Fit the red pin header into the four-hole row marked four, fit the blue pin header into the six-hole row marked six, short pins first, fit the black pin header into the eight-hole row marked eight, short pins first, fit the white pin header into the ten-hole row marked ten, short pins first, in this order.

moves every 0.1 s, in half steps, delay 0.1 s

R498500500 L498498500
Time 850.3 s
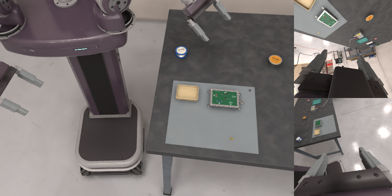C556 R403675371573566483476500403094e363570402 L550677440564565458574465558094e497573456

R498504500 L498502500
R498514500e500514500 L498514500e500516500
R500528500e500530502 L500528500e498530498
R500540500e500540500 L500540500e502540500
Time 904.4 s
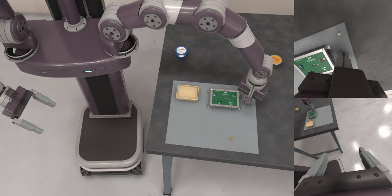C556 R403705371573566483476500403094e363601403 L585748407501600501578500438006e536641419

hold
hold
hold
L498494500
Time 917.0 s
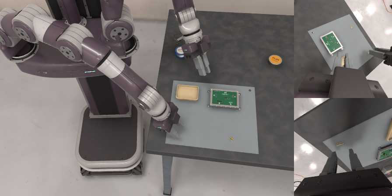C556 R514740374542590491532495595037e438650405 L541712419532580449423490437012e498601445

R498502500
hold
hold
R496498501500500500500
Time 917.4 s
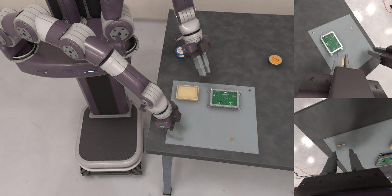C556 R514741374542590488527500596037e438651406 L541712419532580449423490437012e498601445

hold
R498504500500500500497
R496512499500502500500
R496518499
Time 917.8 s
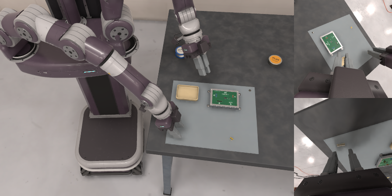C556 R514743374542590488528500596034e438652406 L541712419532580449423490437012e498601445

R496518499500502500500
R498516498
R498514498
R498508500
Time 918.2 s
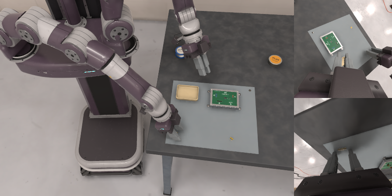C556 R514747373542590487529500596034e438655406 L541712419532580449423490437012e498601445

R498504500
R498504500
hold
hold
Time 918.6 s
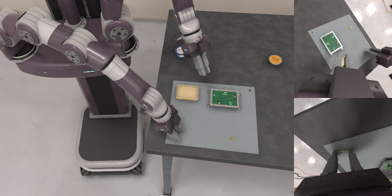C556 R514747373542590487529500596034e438655405 L541712420532580449423490437012e498601445

R498502500500500500497
R498498500500498500500
hold
R498500500500500500500
